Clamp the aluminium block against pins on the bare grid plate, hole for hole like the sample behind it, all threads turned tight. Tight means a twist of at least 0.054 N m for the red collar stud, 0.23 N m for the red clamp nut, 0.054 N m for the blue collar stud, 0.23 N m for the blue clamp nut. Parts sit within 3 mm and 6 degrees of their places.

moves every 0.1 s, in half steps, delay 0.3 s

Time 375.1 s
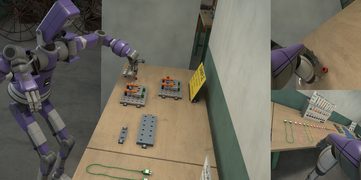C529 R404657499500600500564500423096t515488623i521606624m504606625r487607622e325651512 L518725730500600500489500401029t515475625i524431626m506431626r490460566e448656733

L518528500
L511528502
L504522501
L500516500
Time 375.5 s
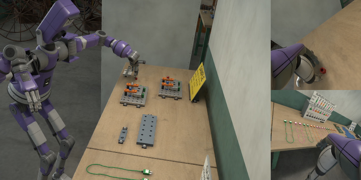C529 R404657499500600500564500423096t515488623i521606624m504606625r487607622e325651512 L521728730500600500489500401029t515475625i524431626m506431626r490460566e451656731

L500508500
hold
hold
Lt500496500i500503500m500503500
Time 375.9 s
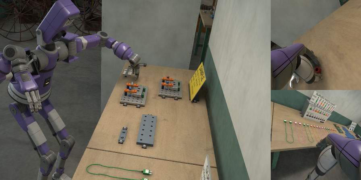C529 R404657499500600500564500423096t515488623i521606624m504606625r487607622e325651512 L521732731500600500489500401029t515475625i524431626m506431626r490460566e452657730

Lt500494500i500505500m500506500
Li500506500
Lt500495500i500506500m500506500
Lt500495500i500506500m500506500
Lt500495500i500506500m500506500
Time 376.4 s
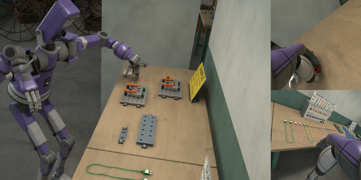C529 R404657499500600500564500423096t515488623i521606624m504606625r487607622e325651512 L522732731500600500489500401021t515471625i524435626m506435626r490460566e452657730

Lt499500500i500506500m500501500
L500502500t499497499i500502500m500503499
Lt500491497i499502498m500505497r500500499
Lt501485496i499504498m500507497r500500497
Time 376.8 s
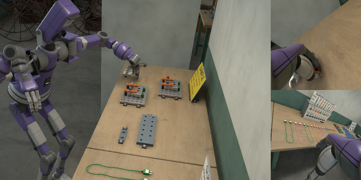C529 R404657499500600500564500423096t515488623i521606624m504606625r487607622e325651512 L522732731500600500489500401013t516468625i524441626m506440626r490460566e452657730

L501498499t502483494i499506497m499509496
L501480493500498500500t501484495i499506498r500500497
L500460482500496500500r500500497
L501454453500488500500t500488496i499505498m500508496
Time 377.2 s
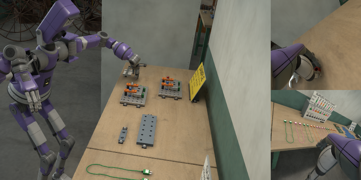C529 R404657499500600500564500423096t515488623i521606624m504606625r487607622e325651512 L522732731500600500489500401010t516467625i524443625m507440626r490460564e452657730

L503458425501480501500t499490497i499504499m500507497r500500497
L502460411501476501500t499489497m500508497
L499460408500476500500t500487496i499505499r500499497
L493460405499476501500t500485495i499506498m500509496e546486455
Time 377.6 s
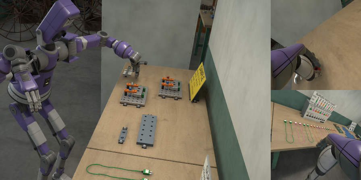C529 R404657499500600500564500423096t515488623i521606624m504606625r487607622e325651512 L522724723500600500496500400009t516466624i524443625m506440626r490459561e456656727

L488462409499476501500r500499498
L483462410500476500500r500499498
L478464408499476501500e537480452
L473464409499478501500e534458450
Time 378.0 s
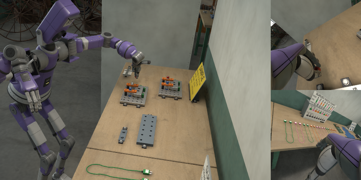C529 R404657499500600500564500423096t515488623i521606624m504606625r487607622e326651512 L521717705500600500512500401009t516466624i524443625m506440626r490459558e463654720

L472466417500478500500e530448449
L479490439500484500500e523462459
L490518467499490501500e515484474
L496518486t499488496i498504498r500499500
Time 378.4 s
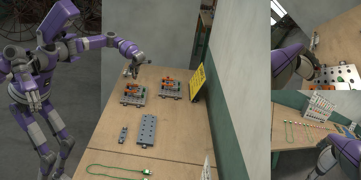C529 R404657499500600500564500423096t515488623i521606624m504606625r487607622e326651512 L516708685500600500529500404009t516466624i524444625m506440626r490458556e470649710

Lt499490497i499503499m500508497
hold
hold
L501506501t498490497
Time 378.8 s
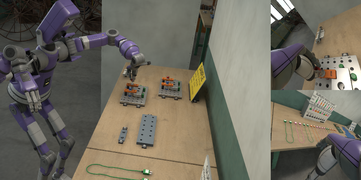C529 R404657499500600500564500423096t515488623i521606624m504606625r487607622e325651512 L513709676500600500538500407009t516466624i524444625m506440626r490457556e473644704

L503512503
L501514501
L500514500
L500512500
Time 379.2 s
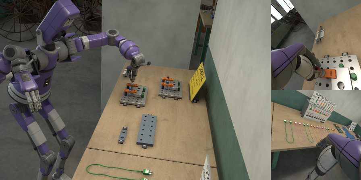C529 R404657499500600500564500423096t515488623i521606624m504606625r487607622e325651512 L513709676500600500538500407009t516466624i524443625m506440626r490457556e473644704

L500512500
L500508500
hold
Lt500488496m500508496
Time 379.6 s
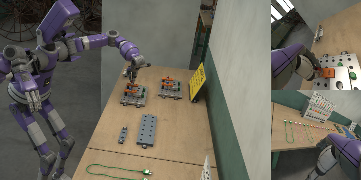C529 R404657499500600500564500423096t515488623i521606624m504606625r487607622e325651512 L514712676500600500538500407009t516466624i524443625m506440626r490457556e474645703

Lt500486496i499504499m500509496
L500502500501508501500t500485495i499505498m499509496
L500502500500544500500
L500502500500582500500e480492538
L499502501500598500500
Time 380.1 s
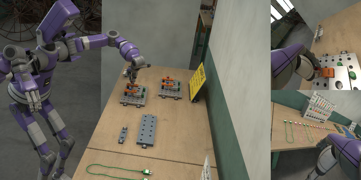C529 R404657499500600500564500423096t515488623i521606624m504606625r487607622e325651512 L514713676500600500537500407009t516466625i524444625m507441626r490457556e474646703

L499502501500604500500
L499502501500604500500
L499502501500604500500
L499502501500602500500
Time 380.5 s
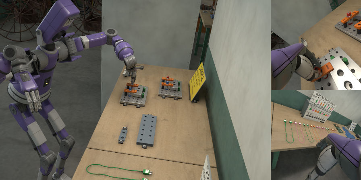C529 R404657499500600500564500423096t515488623i521606624m504606625r487607622e325651512 L514713676500600500478500402008t517466624i524444625m506441625r490457556e470645710

L500502503500604500500
L500502503499602499500t497485495
L499502504499602499500
L499502504500598500500
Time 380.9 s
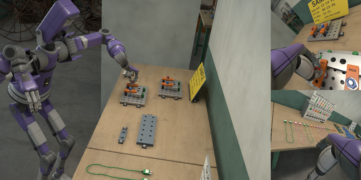C529 R404657499500600500564500423096t515488623i521606624m504606625r487607622e325651512 L514713676499600500411499455008t517466624i524444625m506442625r490457556e454652729

L502502504500596500500
L502502504499592499500
L502502504499584499500
L502502504499582499500
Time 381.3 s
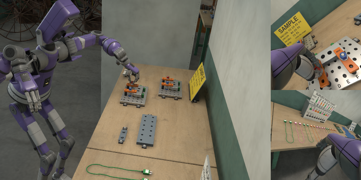C529 R404657499500600500564500423096t515488623i521606624m504606625r487607622e325651512 L513713676499600501402499519008t517466624i524444625m506441625r490457556e442657736

L503502505497586500500
L504502504499586501500
L503502503500592500500
L503502503499598499500t496486495
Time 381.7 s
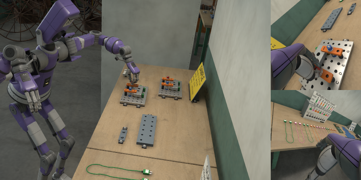C529 R404657499500600500564500423096t515488623i521606624m504606625r487607622e325651512 L513713676499600500439499580008t517466624i524444625m506441625r490457556e440657737

L504502501499602499500
L504502501500604500500e581472436
L504502501500604500500
L506500500500604500500
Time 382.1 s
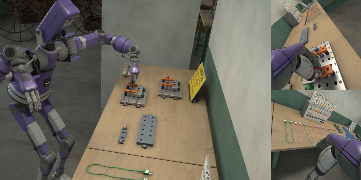C529 R404657499500600500564500423096t515488623i521606624m504606625r487607622e325651512 L513713676500600500498500600008t517465624i524443625m506441626r490457556e449654732

L504502498500604500500e566486417
L503502500500602500500
L503500497501604501500
L503502497503602500500
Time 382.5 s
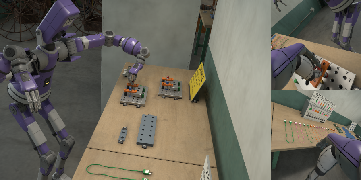C529 R404657499500600500564500423096t515488623i521606624m504606625r487607622e325651512 L513713676500600500568500573008t517465624i524443625m506441626r490457556e465650717

L501502499501604499500e524490455
L501502499500598500500t496487496i498505498
L501500499501566501500
L500500497501526501500
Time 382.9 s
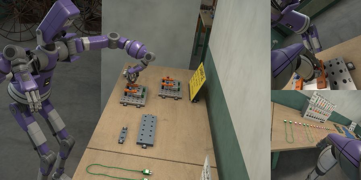C529 R404657499500600500564500423096t515488623i521606624m504606625r487607622e325651512 L514714676500600500600500504008t516465624i524443625m506441626r490457556e474649703

hold
hold
L500502497500498500500t497489496i499504499m500507497
L500502497500496500500t499496499i500501500m500503499
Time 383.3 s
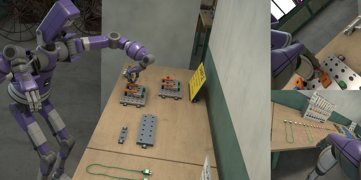C529 R404657499500600500564500423096t515488623i521606624m504606625r487607622e326651512 L514713676500600500594500466009t515466624i523444625m506441626r490457556e476647699

L500500497500496500500t500501500i500499500m500499500
L500502497500488500500t500501500m500499500
L500502497500454500500t500502500i500498500m500498500e495498506
L500500500500416500500t500502500i500498500m500498500
